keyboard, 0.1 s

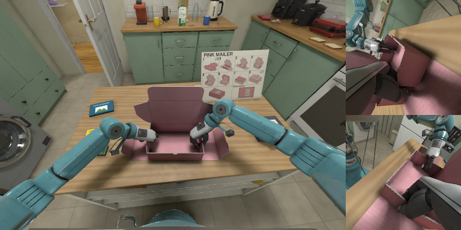R 129 548 289, 20 97 -17, -98 20 0, 0, tips 14 38 124, 21 50 125, 5 51 124. L -112 554 328, 0 92 39, -100 0 0, 0, tips 15 -41 124, 21 -52 126, 5 -53 124. Base. Head 0 49. Camera 1379, 0 75 66, 100 0 0

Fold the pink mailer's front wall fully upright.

-
